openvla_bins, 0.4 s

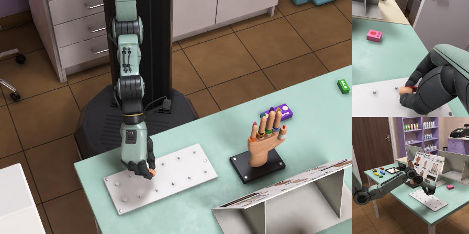R -78 160 1750, 26 65 71, -23 76 -61, 6, tips 21 38 149, 21 72 150, 8 54 77, -14 51 68. Base. Camera 1562, 1 -61 -79

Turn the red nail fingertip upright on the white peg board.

125 131 128 139 99 176 0 128 129 127 128 128 128 128 128 127 128 128 128 128 128 128
